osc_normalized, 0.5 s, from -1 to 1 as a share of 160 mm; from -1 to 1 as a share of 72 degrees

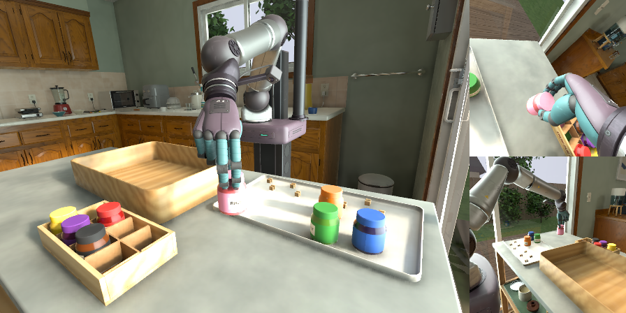R 699 311 152, 0 0 -100, 83 55 -1, 37, tips 16 22 124, 24 74 125, 6 74 125, -11 43 56, -22 42 51. Base. Camera 1013 546 298, -78 -56 -27, -57 82 -5

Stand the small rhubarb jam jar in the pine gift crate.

[0.464, -0.554, -0.084, 0.002, -0.001, -0.042, 0.53, 0.000, 0.000, 0.000, 0.000, 0.000, 0.000, 0.000, 0.000, 0.000, 0.000, 0.000, 0.000, 0.000, 0.000, 0.000, 0.000, 0.000, 0.000]
